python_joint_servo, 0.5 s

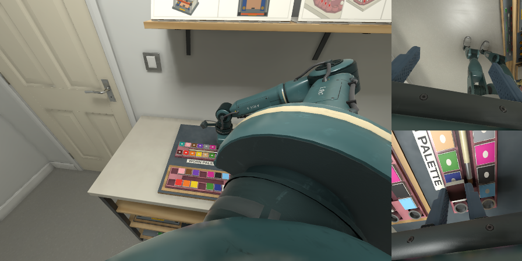R joints 50 97 -84 108 -95 58 -18, 272 -497 64, -5 2 -100, 52 -86 -4, 27. L joints -5 120 15 118 121 -83 32, 347 350 357, 0 0 -100, 0 -100 0, 110. Torso joints 495. Base. Head -52 41. Camera 82 -66 591, 47 -59 -66, -78 -62 0
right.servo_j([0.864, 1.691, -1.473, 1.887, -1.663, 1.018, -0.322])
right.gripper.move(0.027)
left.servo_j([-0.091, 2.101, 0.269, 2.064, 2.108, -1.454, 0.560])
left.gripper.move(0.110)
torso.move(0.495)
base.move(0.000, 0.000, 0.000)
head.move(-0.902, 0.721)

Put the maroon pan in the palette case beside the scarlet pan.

right.servo_j([0.887, 1.435, -1.386, 2.009, -1.796, 1.222, 0.055])
right.gripper.move(0.000)
